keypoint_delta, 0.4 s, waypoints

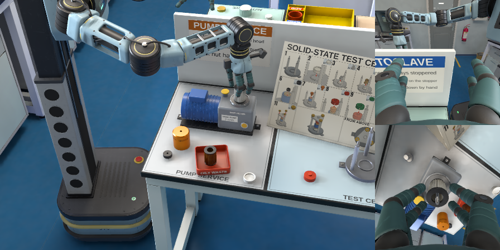R 126 1078 1381, 3 100 1, 31 0 -95, 40, tips 19 -28 131, 19 28 131, -19 28 131, -19 -28 131. L -16 957 1746, -24 11 -96, -97 1 25, 112, tips 19 66 131, 19 -66 131, -19 -66 131, -19 66 131. Base. Camera 2050, -3 67 74, 100 5 0

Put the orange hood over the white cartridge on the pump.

R479470493524498502521498511t500500500i500499500m500500500r500500500 L499500499500500500500499500 B500500500
